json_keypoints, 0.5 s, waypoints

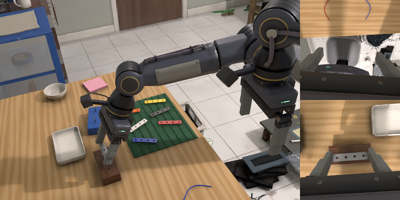R 758 -263 77, 42 7 -91, 16 -99 0, 74. L 442 -59 253, 0 0 -100, 0 -100 0, 110. Camera 733 353 686, -14 -79 -60, -97 22 -6
{"right": {"points": [707.7, -271.1, 185.9, 750.2, -216.4, 77.1, 765.7, -309.3, 77.3]}, "left": {"points": [441.9, -59.4, 373.1, 441.8, -124.3, 253.0, 441.7, 5.7, 253.2]}}

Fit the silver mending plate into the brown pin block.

{"right": {"points": [710.8, -269.2, 181.8, 754.5, -219.1, 73.3, 768.0, -302.6, 73.1]}, "left": {"points": [442.0, -59.6, 373.0, 441.9, -124.5, 253.0, 441.8, 5.5, 253.1]}}
